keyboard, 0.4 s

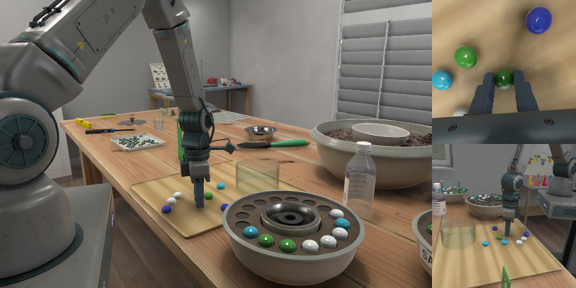R -54 378 792, 0 100 0, 18 0 -98, 23. Camera 398, -1 27 96, 100 2 0

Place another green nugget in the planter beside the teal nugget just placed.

> d5 r38 s11 q8 x23
